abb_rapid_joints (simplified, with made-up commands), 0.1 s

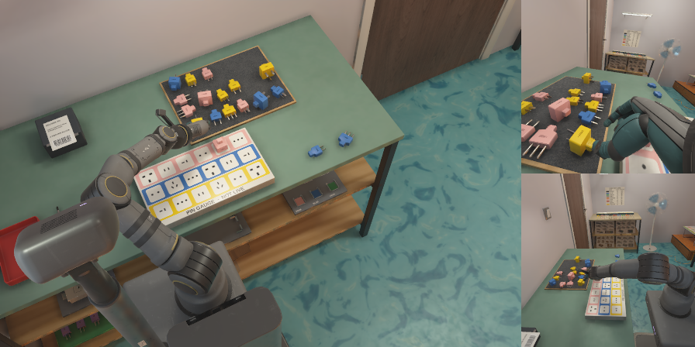R joints -42 52 -62 109 -4 13 122, 547 -186 79, 60 -12 -79, -19 -98 0, 17, tips 12 19 104, 13 60 105, 5 37 62. Torso joints 485. Base. Camera -441 36 1415, 48 -20 -85, -43 -90 -3
MoveAbsJ [-41.6,52.0,-61.9,109.1,-4.2,13.0,121.7], v10, fine, tool0;
g_MoveTo 16.5;
Set_thumb [12.5,19.3,104.0];
Set_index [13.0,60.1,105.4];
Set_middle [4.8,36.8,61.9];
Set_torso [485.0];
Set_base [0.0,0.0,0.0];

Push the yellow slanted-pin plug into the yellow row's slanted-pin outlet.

MoveAbsJ [-39.6,54.2,-60.2,106.8,-3.4,12.8,122.2], v100, fine, tool0;
g_MoveTo 16.3;
Set_thumb [12.4,19.4,104.0];
Set_index [12.9,60.0,105.4];
Set_middle [4.8,37.0,62.1];
Set_base [0.0,0.2,0.0];
